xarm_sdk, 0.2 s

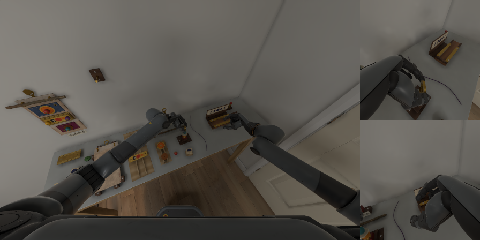R 549 -261 199, 26 68 -68, 95 -29 7, 21, tips 16 20 123, 26 72 125, 6 44 75, -13 40 66. L 566 -24 132, -29 -59 -75, -96 20 21, 14, tips 17 -25 124, 25 -67 125, 6 -45 63, -14 -43 56. Base. Head 0 50. Camera 127 0 730, 64 0 -77, 0 -100 0
right.set_servo_cartesian([548.6, -260.8, 199.1, 173.9, -46.6, 77.4])
right.set_gripper_position(185)
right.move_thumb(16.3, 20.5, 123.2)
right.move_index(25.8, 71.7, 124.8)
right.move_middle(5.6, 44.1, 74.7)
right.move_ring(-13.1, 40.2, 66.4)
left.set_servo_cartesian([565.8, -23.8, 131.5, 164.6, -38.8, -92.1])
left.set_gripper_position(125)
left.move_thumb(17.5, -25.1, 123.8)
left.move_index(25.3, -66.5, 124.6)
left.move_middle(5.6, -44.7, 63.5)
left.move_ring(-13.5, -42.6, 56.0)
base.move(0.0, 0.0, 0.0)
head.move(0.0, 49.9)

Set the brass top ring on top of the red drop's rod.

right.set_servo_cartesian([548.7, -261.1, 199.0, 174.0, -46.6, 77.4])
right.set_gripper_position(186)
right.move_thumb(16.3, 20.4, 123.3)
right.move_index(25.9, 71.8, 124.8)
right.move_middle(5.6, 43.9, 74.2)
right.move_ring(-13.2, 40.2, 66.6)
left.set_servo_cartesian([565.9, -24.7, 130.7, 164.5, -38.8, -90.8])
left.set_gripper_position(132)
left.move_thumb(17.5, -24.1, 123.8)
left.move_index(25.3, -67.7, 124.6)
left.move_middle(5.6, -44.8, 63.5)
left.move_ring(-13.4, -42.1, 56.2)
base.move(0.1, 0.0, 0.0)
head.move(0.1, 49.8)
